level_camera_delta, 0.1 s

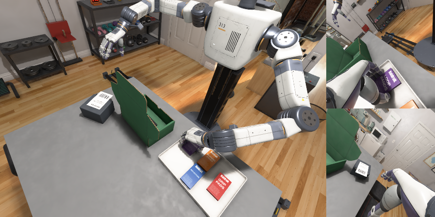R -235 443 788, -15 97 -22, -57 -26 -78, 96, tips 15 -12 123, 21 106 124, 4 106 125, -13 107 122, -28 104 102. L 189 636 372, -1 100 1, 59 1 -81, 53, tips 15 -10 125, 21 -78 125, 4 -77 126, -13 -75 122, -27 -75 109. Base. Camera 655, 6 73 68, 100 -8 0

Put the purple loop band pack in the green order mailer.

R500500500500500500500t500500500i500500500m500500500r500500500l500500500 L501502500501500500484t500488499i500504500m500502499r500502499l500500500 B500500500
